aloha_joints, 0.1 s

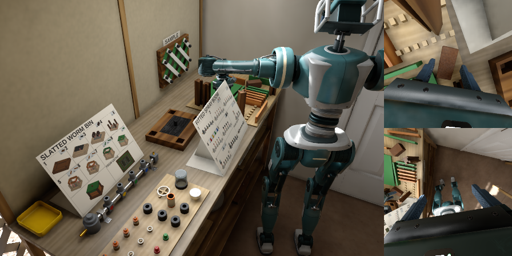R joints 143 25 -112 88 -43 97 -123, 404 -103 1332, 0 0 -100, 0 -100 0, 110. L joints 78 91 -100 108 -87 77 -131, 299 444 942, -17 -11 -98, -54 84 0, 61. Torso joints 487. Base. Camera -1196 510 1835, 80 7 -59, 7 -100 -1
[1.367, 1.583, -1.753, 1.890, -1.525, 1.338, -2.290, 0.56, 2.501, 0.433, -1.947, 1.531, -0.754, 1.692, -2.155, 1.00, 0.487, 0.000, 0.000, 0.000]

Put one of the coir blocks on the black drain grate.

[1.361, 1.579, -1.756, 1.886, -1.528, 1.328, -2.290, 0.56, 2.500, 0.432, -1.947, 1.530, -0.754, 1.693, -2.156, 1.00, 0.487, 0.000, 0.000, 0.000]
